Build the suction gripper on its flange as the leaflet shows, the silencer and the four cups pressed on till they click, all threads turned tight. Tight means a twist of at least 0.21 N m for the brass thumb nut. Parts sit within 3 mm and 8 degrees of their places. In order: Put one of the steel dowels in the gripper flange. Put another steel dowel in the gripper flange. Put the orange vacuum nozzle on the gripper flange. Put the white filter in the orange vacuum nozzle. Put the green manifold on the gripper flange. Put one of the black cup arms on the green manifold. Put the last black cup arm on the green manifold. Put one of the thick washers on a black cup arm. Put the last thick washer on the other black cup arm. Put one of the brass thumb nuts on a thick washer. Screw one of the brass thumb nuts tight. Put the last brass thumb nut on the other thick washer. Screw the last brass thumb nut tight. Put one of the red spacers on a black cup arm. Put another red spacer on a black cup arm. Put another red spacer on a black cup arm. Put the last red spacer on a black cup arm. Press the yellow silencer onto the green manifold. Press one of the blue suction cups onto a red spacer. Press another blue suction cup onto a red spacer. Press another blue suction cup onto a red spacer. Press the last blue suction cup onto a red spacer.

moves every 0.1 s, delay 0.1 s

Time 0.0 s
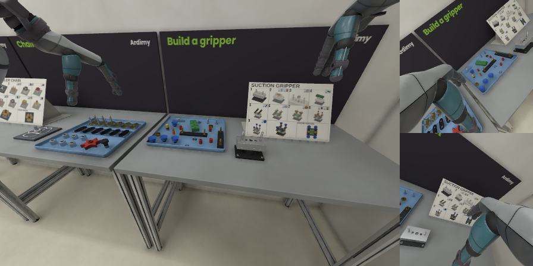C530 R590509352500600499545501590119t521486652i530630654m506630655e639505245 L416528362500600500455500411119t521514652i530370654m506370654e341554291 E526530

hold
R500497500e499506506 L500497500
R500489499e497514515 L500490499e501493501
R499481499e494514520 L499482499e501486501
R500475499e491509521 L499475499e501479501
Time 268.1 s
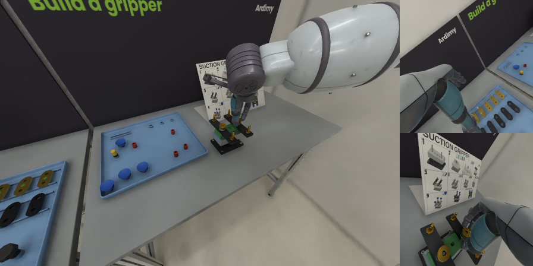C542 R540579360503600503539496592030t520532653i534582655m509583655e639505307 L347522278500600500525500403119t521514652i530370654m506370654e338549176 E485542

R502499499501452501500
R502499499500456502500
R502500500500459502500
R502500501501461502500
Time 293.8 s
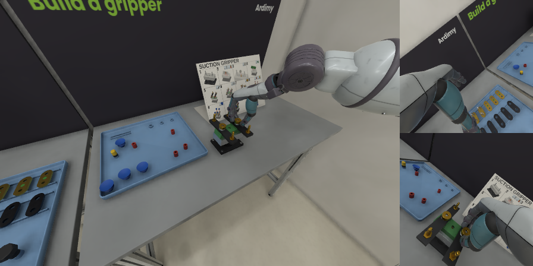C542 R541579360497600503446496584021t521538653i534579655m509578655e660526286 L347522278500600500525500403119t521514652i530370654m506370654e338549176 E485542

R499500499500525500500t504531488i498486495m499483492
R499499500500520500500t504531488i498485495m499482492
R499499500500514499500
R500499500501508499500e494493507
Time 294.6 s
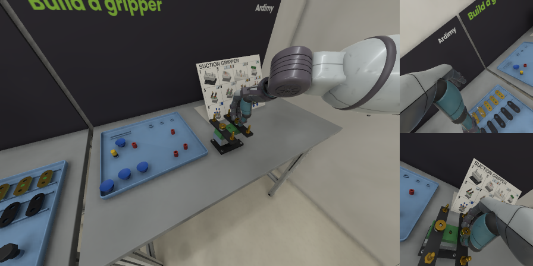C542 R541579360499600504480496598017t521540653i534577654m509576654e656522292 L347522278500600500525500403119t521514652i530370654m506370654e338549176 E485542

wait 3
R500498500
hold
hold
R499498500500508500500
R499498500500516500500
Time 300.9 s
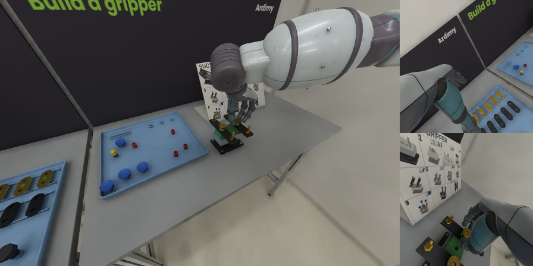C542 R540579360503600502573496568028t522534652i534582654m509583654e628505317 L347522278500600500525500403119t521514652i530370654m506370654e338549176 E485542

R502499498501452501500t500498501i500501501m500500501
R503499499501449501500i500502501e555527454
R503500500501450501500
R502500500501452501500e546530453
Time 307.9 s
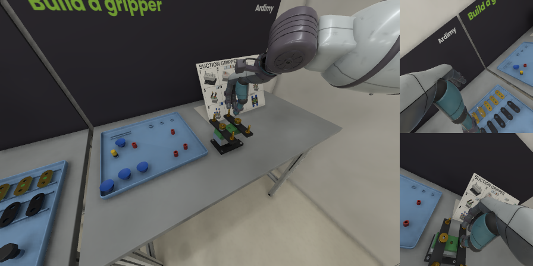C542 R530565357499600504471496596019t522539652i533579654m509578654e649518300 L347522278500600500525500403119t521514652i530370654m506370654e338549176 E485542

R458512490500483501500i500502501
R457516490500482501500t499494502e480496521
R457519491500482501500
R457522491500482501500
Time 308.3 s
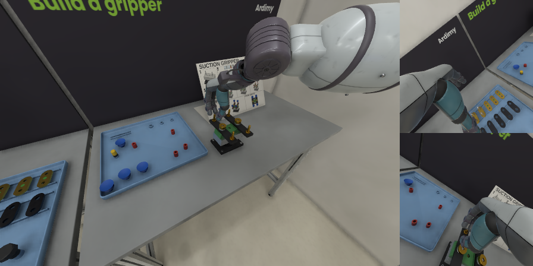C542 R512570353499600504448496585023t521536653i533580655m509579654e639516310 L347522278500600500525500403119t521514652i530370654m506370654e338549176 E485542

R459525491499483501500
R463527492499484501500e477505521
R467529493500486501500
R475530494500490501500
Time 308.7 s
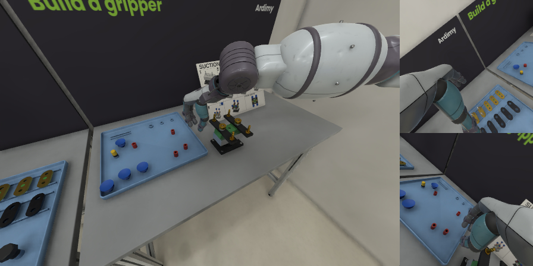C542 R495581349498600502429497570023t521536653i533580655m509579654e629518320 L347522278500600500525500403119t521514652i530370654m506370654e338549176 E485542

R483529496500493501500
R490525498500495501500
R495521499e494509505
R498516499e498504502
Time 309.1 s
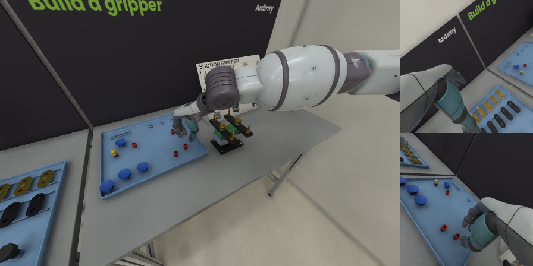C542 R488593348498600502422497563023t521536653i533580655m509579654e624523324 L347522278500600500525500403119t521514652i530370654m506370654e338549176 E485542

R499511500e500503501
R500506500e499505501
hold
hold
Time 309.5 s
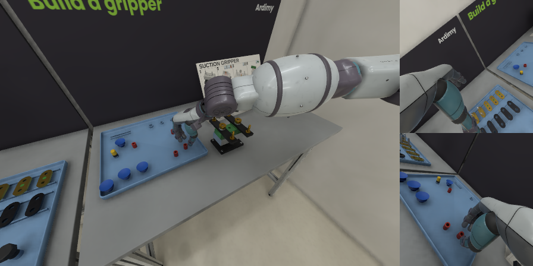C542 R487597348497600502422497563023t521536653i533580655m509579654e624525325 L347522278500600500525500403119t521514652i530370654m506370654e338550177 E485542

hold
hold
hold
hold
R499506498
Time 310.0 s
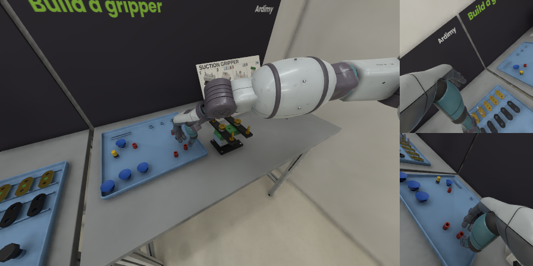C542 R487597348497600502422497563023t521536653i533580655m509579654e624526325 L347523278500600500525500403119t521514652i530370654m506370654e338550177 E485542

R497511497
R498513498
R499512499
R500510500
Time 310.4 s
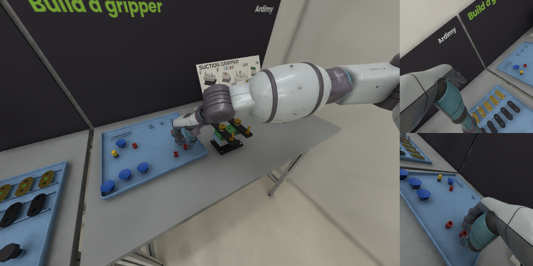C542 R487602347497600502422497563023t521536653i533580655m509579654e623529326 L347523278500600500525500403119t521514652i530370654m506370654e338550177 E485542

R500506500
R500503500
hold
hold
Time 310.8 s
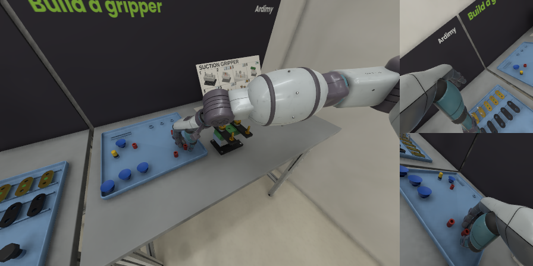C542 R487604347497600502422497563023t521536653i533580655m509579654e623530326 L347523278500600500525500403119t521514652i530370654m506370654e338550177 E485542

hold
Rt500505500i500496500m500497501
Rt500506500i500494500m500496501
Rt500506500i500494500m500495500
Rt500505500i500494500m500494500
Rt500505500i500494500m500494500
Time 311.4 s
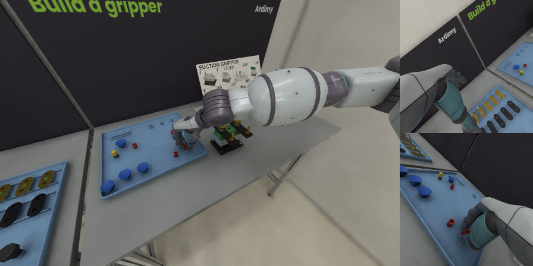C542 R487604347497600502422497563012t521542654i534573655m509574655e623530326 L347523278500600500525500403119t521514652i530370654m506370654e338550177 E485542

Rt500500499i500493500m500499500
Rt500504499i500498499m500498499
Rt501508497i499498498m499497497
hold
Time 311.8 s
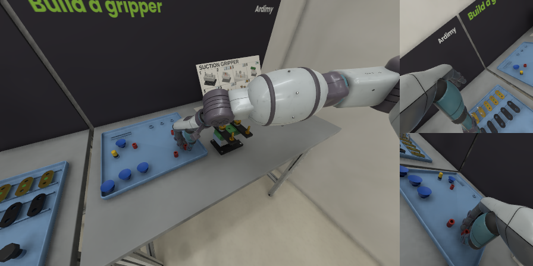C542 R487604347497600502422496563009t521542654i534570655m509573655e623530326 L347523278500600500525500403119t521514652i530370654m506370654e338550177 E485542

hold
R500496500i499496499m500496499
R501488500500499500500
R504477502500498500500e506486495
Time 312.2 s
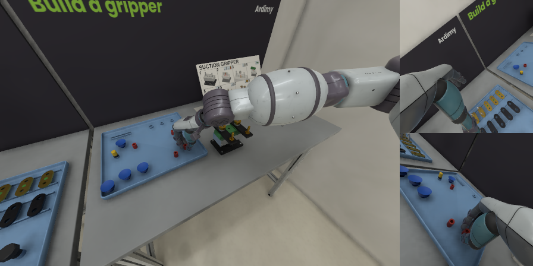C542 R487603347497600502422496563008t522544653i533571655m509573654e623529326 L347523278500600500525500403119t521514652i530370654m506370654e338550177 E485542

R510469505500497500500e512480489
R517463509500496500500
R525461514500494500500
R531459519500492500500
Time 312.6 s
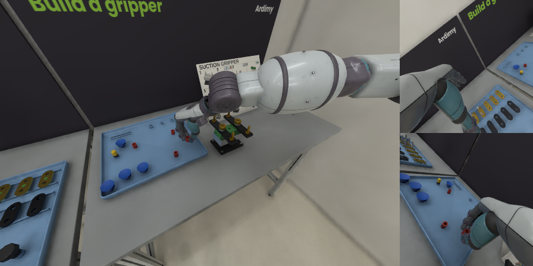C542 R492589350497600502419496558008t522543653i533571655m509573655e631521319 L347523278500600500525500403119t521514652i530370654m506370654e338550177 E485542

R535463520500491500500t500509498
R537465521500490500500i499495498m500495498e525495476
R538467522499490499500t501510497
R538468523499490499500
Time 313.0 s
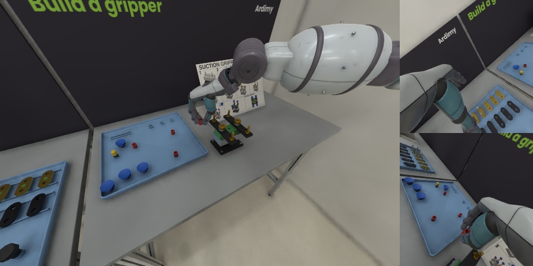C542 R507574359496600502412496546008t521544653i533571655m509573655e642520309 L347523278500600500525500403119t521514652i530370654m506370654e338551177 E485542

R539472523499490500500t501510497
R538476523500490500500e512502487
R536482521500491499500
R531491518500492499500
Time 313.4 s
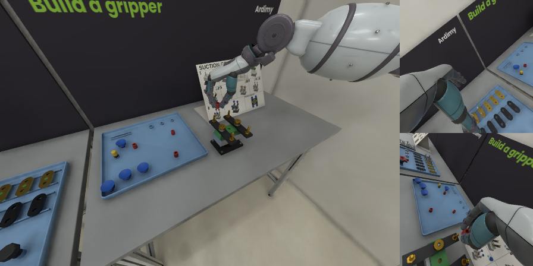C542 R523562368496600502406496533008t521544653i533571654m509573655e648521303 L347523278500600500525500403119t521514652i530370654m506370654e338551177 E485542

R526504515499493499500
R519514511499495499500
R511520507
R505519503500499499500t501508498i500496499
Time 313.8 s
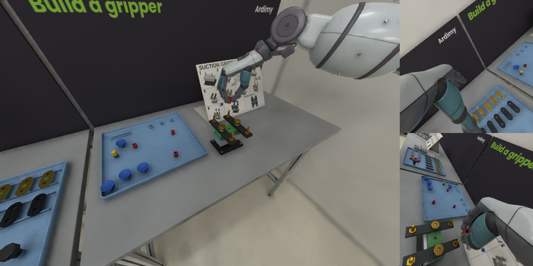C542 R533565374496600500403496524008t521544653i533571654m509573655e649525302 L347523278500600500525500403119t521514652i530370654m506370654e338551177 E485542

R501515500t501507498i500497499m500496498e501501499
R499509500
hold
hold
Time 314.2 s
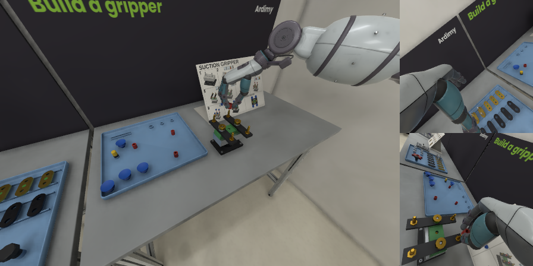C542 R534570374497600500403497523008t521543653i534571654m509573654e650526302 L347523278500600500525500403119t521514652i530370654m506370654e338550177 E485542

hold
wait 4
R501503500
R501507499
R501508499
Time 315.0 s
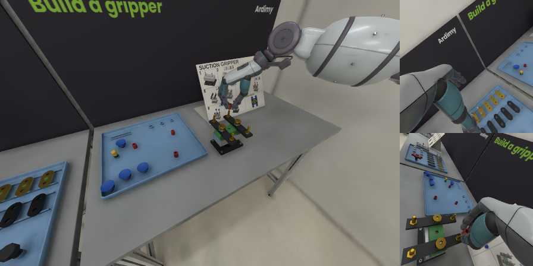C542 R534571374497600500403497524008t521543653i534571654m509573654e650526301 L347523278500600500525500403119t521514652i530370654m506370654e338550177 E485542

R500507500
hold
hold
hold
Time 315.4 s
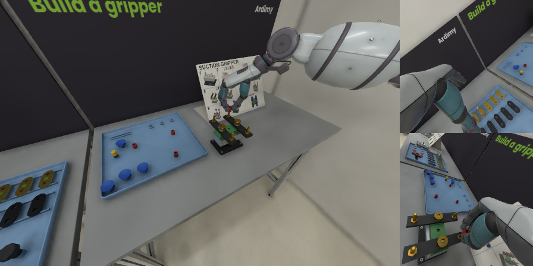C542 R534573374497600500403497524008t521543653i534571654m509573654e650527301 L347523278500600500525500403119t521514652i530370654m506370654e338550177 E485542

R500505500
R500510500
R500512500
R500511500
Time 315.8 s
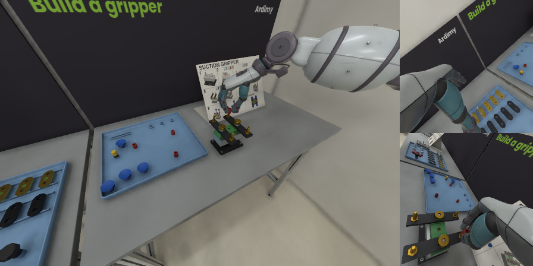C542 R534577374497600500403497524008t521543653i534571654m509573654e650528301 L347523278500600500525500403119t521514652i530370654m506370654e338550177 E485542

R500509500
R500506500
R500503500
hold
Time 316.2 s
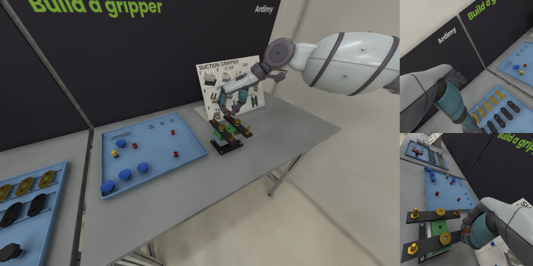C542 R534579374497600500403497524008t521543653i534571654m509573654e650529301 L347523278500600500525500403119t521514652i530370654m506370654e338550177 E485542

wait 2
Rt501504499i499498499m500498499
Rt500501500i500499500m500499500
Rt500499500i500501500m500501500
hold
Rt500499500i500501500m500501500
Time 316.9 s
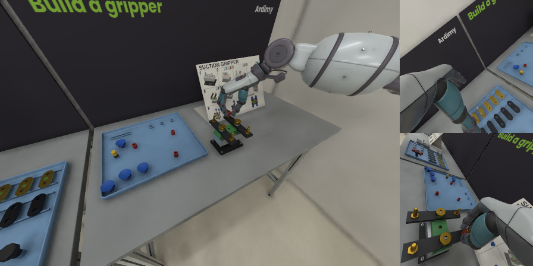C542 R534579374497600500403497524010t521542653i534572655m510574655e650529301 L347523278500600500525500403119t521514652i530370654m506370654e338550177 E485542

Rt500499500i500502500m500501500
Rt500495500i500506500m500505500
Rt500495500i500507500m500506500
Rt500497500i500505500m500504500
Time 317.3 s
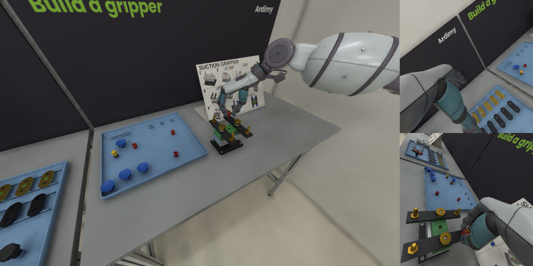C542 R534579374497600500403497524017t521539653i534575655m510577655e650529301 L347523278500600500525500403119t521514652i530370654m506370654e338550177 E485542

Rm500501500
hold
hold
R500492500t500499500
R500484500
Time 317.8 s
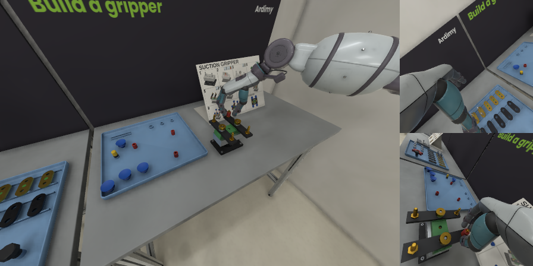C542 R534579374497600500403497524021t521537653i534579655m510579655e650529301 L347523278500600500525500403119t521514652i530370654m506370654e338551177 E485542

R499478500e500491499
R497478500500500500500
R489482500
R479490500500499500500
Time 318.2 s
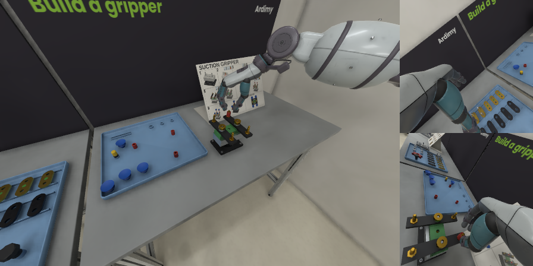C542 R533570374497600501403496524022t521537653i534579655m510579655e649525303 L347523278500600500525500403119t521514652i530370654m506370654e338550177 E485542

R468500500
R459507500500498500500e479493522
R453512499e473493526
R451515499500498500500e471496527
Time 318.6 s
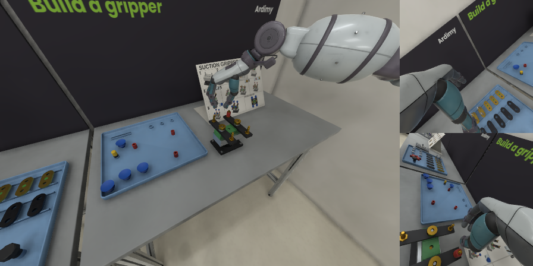C542 R518571374497600500402497521022t521537653i534579655m510579655e639523312 L347523278499600500525500403119t521514652i530370654m506370654e338550177 E485542

R451518498e469499527
R451519499500498501500e467497526
R451521498501498501500
R452520499501498501500
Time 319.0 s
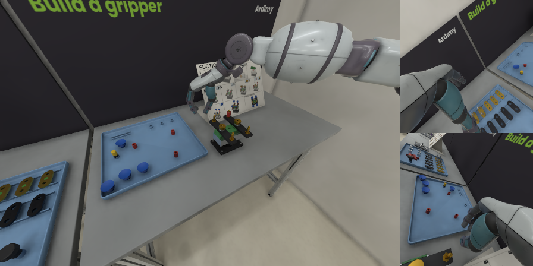C542 R497578373497600500402497519022t521537653i534579655m510579655e625521324 L347523278499600500525500403119t521514652i530370654m506370654e338550177 E485542

R455521499e466503522
R458522499500498501500e466502520
R464521499e472504516
R471521499501499501500
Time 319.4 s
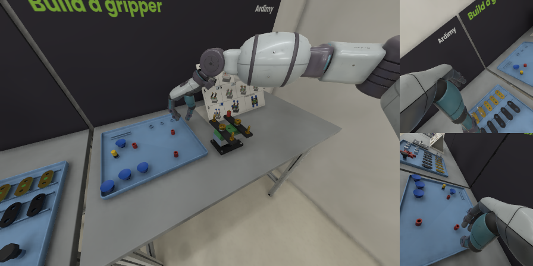C542 R478587373497600500401497516022t521537653i534579655m510579655e610523333 L347523278500600500525500403119t521514652i530370654m506370654e338550177 E485542

R480520499
R487518500
R494515500
R498511500
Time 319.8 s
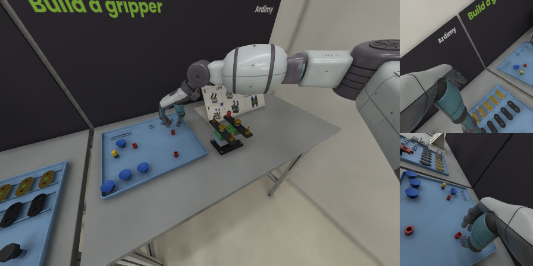C542 R470596372497600500401497515022t521537653i534579655m510579655e604527336 L347523278500600500525500403119t521514652i530370654m506370654e338551177 E485542

hold
R500502500500499500500
hold
hold
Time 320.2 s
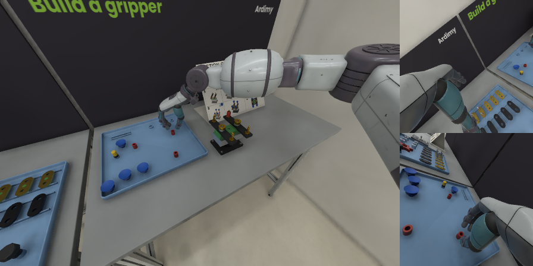C542 R470598373496600500401496515022t521537653i534579655m510579655e604528336 L347523278500600500525500403119t521514652i530370654m506370654e338551177 E485542

hold
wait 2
R500505498
R500511496
R500514497e498502501
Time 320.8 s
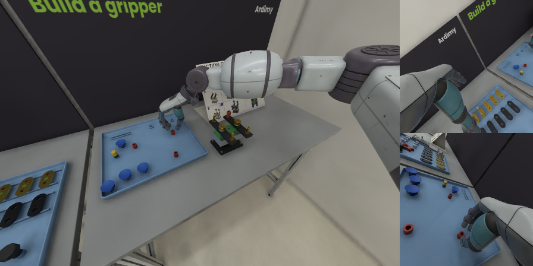C542 R470600372496600500401496515022t521537653i534579655m510579655e604529336 L347523278500600500525500403119t521514652i530370654m506370654e338551177 E485542

R500512499
R500509500
R500507500
hold
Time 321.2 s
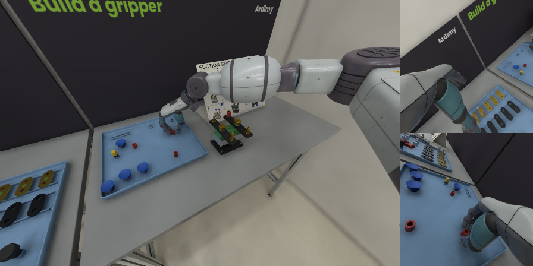C542 R470604371496600500401496515022t521537653i534579655m510579655e604530336 L347523278500600500525500403119t521514652i530370654m506370654e338550177 E485542

R500501500
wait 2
Rt500504500i499497500m500496500
Rt500505500i499495500m500494500
Rt500505500i500495500
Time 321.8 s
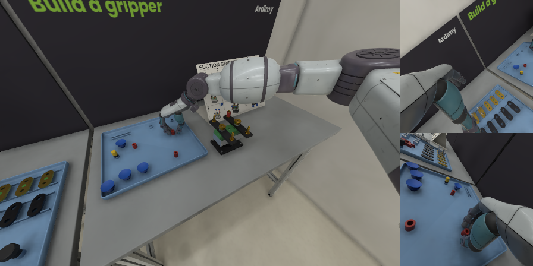C542 R470604371496600500401496515017t521539653i533577655m510576655e604530336 L347523278500600500525500403119t521514652i530370654m506370654e338550177 E485542

Rt500505500i500495500m499494500
Rt500504500i500495500m500494500
Rt500499500i500495500m500497500
Rt500503499i500499499m500499499
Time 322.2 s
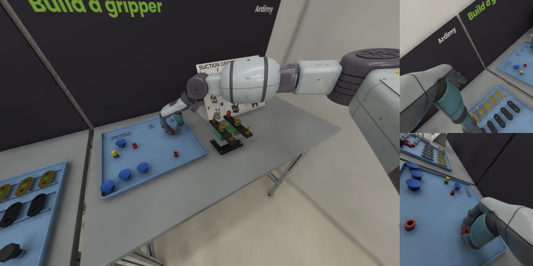C542 R470604371496600500401496515010t521541654i534572655m509571655e604530336 L347523278500600500525500403119t521514652i530370654m506370654e338550177 E485542

Rt501507498i499498499m499498498
Rt501512497i499498499m499497498
Ri499496499
R501496500i499494498m500496498
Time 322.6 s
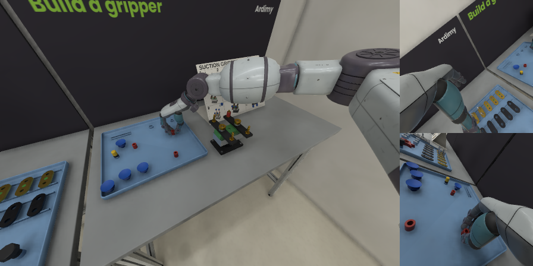C542 R470604371496600500401496515008t521544653i534573655m509571654e604530336 L347523278500600500525500403119t521514652i530370654m506370654e338550177 E485542

R503488499
R508480498
R517474497e515489492
R526471497500499500500e525487487
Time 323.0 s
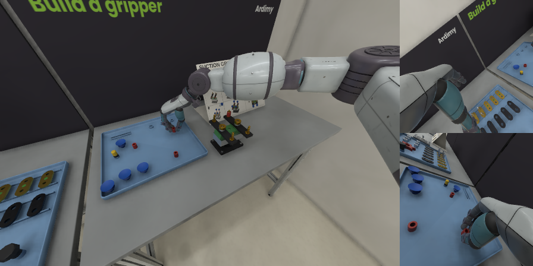C542 R473596371496600501401496515007t521544653i534572655m509571654e608527334 L347523278500600500525500403119t521514652i530370654m506370654e338550177 E485542

R535468496500498500500
R539467495500497500500
R541467494
R542468495499498499500e531492478
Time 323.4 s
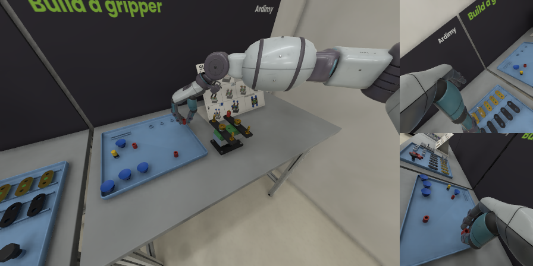C542 R489583369496600501401495512007t521544653i534572655m509571654e622524326 L347523278500600500525500403119t521514652i530370654m506370654e338550177 E485542

R542470495499497499500e529493478
R540473495e528497478
R537476495499498499500e524498480
R532481496499498499500e519498483
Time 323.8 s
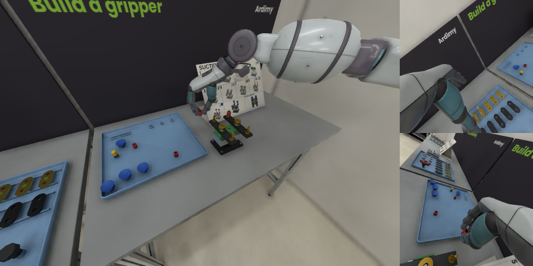C542 R506571366496600501400496509007t521544653i534572655m509571654e635522316 L347523278500600500525500403119t521514652i530370654m506370654e338551177 E485542

R527485497
R522493498499499499500
R516500498
R510505499500499500500
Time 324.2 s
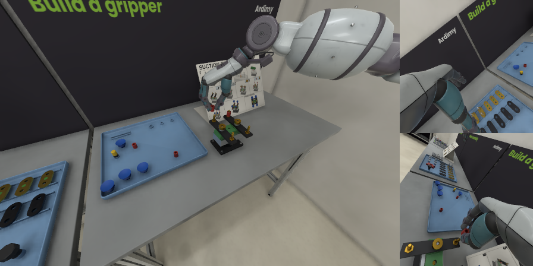C542 R516567365496600500400496507007t521544653i534572655m509571654e641523310 L347523278500600500525500403119t521514652i530370654m506370654e338550177 E485542

R504508500
R501508500
hold
hold
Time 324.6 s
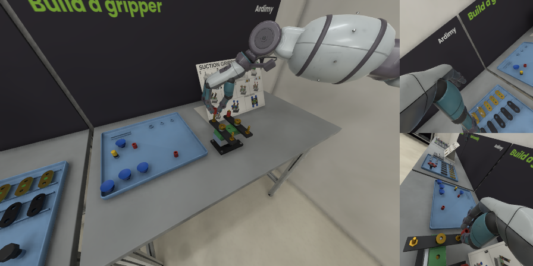C542 R517570365496600500400496506007t521544653i534572655m509571654e642524310 L347523278500600500525500403119t521514652i530370654m506370654e338550177 E485542

hold
hold
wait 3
R500500501498500499500i499494498m500497499
R500501502496500499500
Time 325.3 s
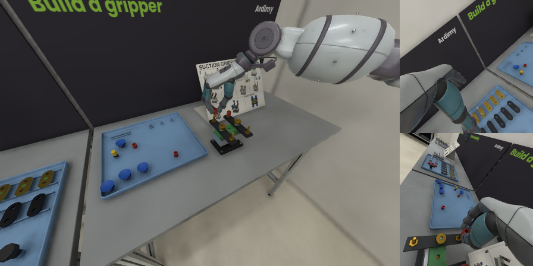C542 R517569365497600499400497506007t521544653i534572655m509571654e642524310 L347523278500600500525500403119t521514652i530370654m506370654e338550177 E485542

R499502502496500500500
R499502501497500500500
R500503501
R500505500t501506498i499495498m500498499
